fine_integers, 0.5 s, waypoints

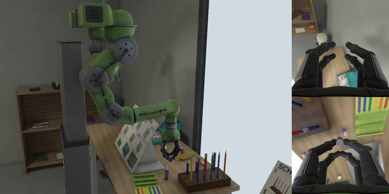R 333 -180 882, 0 0 -100, -95 32 0, 13, tips 18 -15 146, 18 14 147, -18 5 145, -18 -6 145. L 380 621 1321, 42 61 -67, 90 -35 25, 25, tips 18 21 147, 18 -20 147, -18 -20 147, -18 20 147. Base. Camera -227 -1258 1489, 36 90 -24, 93 -37 0
33280,-17977,88163,18310,-25512,38,1323,1843,-1512,14619,1842,1411,14650,-1842,497,14539,-1842,-608,14549,37967,62123,132148,-21164,-16189,-11203,2499,1843,2052,14680,1842,-2047,14682,-1842,-2046,14682,-1842,2037,14681,0,0,0

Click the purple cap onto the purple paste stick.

31504,-18209,87788,16589,-26608,11,44,1842,-515,14206,1842,-172,13989,-1842,-741,13888,-1842,662,13979,37967,62118,132157,-21162,-16188,-11209,2512,1843,2079,14709,1842,-2079,14691,-1842,-2079,14691,-1842,2071,14690,40,-17,3
